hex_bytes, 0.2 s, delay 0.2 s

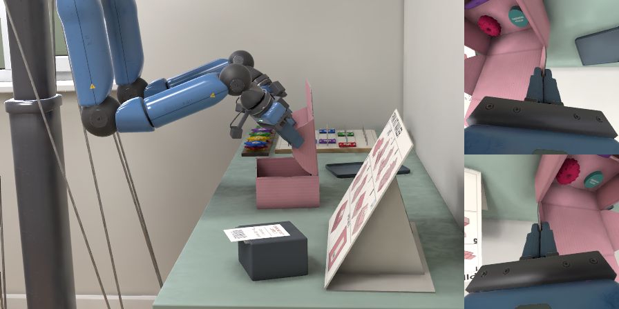R 142 343 1813, 63 72 28, -44 3 90, 6. L 152 341 2084, 60 72 -35, 52 -2 86, 6. Base. Camera 517, -1 20 98, 100 4 0

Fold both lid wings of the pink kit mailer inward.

85A89E7FB9C471F9CEF5385175C7FC62573561BF4D800800800
